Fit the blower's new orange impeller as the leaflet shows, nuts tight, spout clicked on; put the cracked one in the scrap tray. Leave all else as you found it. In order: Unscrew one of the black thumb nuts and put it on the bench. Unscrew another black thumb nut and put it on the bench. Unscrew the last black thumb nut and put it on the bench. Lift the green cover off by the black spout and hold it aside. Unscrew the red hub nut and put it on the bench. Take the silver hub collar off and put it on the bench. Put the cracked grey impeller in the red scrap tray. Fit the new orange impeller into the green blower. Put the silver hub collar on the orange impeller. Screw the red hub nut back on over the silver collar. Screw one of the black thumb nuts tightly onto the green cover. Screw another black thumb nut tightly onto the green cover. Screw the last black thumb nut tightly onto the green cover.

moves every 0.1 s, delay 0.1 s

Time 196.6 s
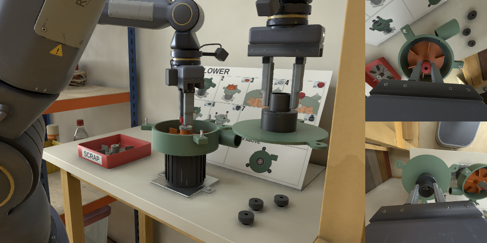C514 R542523376500600500416500554035e489455318 L502541416500600500526500403025e427473437

hold
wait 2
L499500500
hold
L499499499500496500500
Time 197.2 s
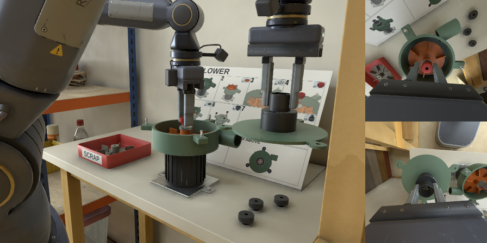C514 R542523376500600500416500554035e489455318 L502541417500600500526500403036e427473437

L498499500500476500500
L498499500500455499500
L499499500500447499500
L499498499500445500500
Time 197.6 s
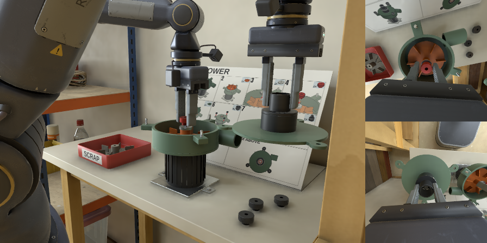C514 R542523376500600500416500554035e489455318 L502541417500600500566500425036e426470434

L499499500500444500500
L498499500500445500500
L498499500499445500500
L498499500500445500500
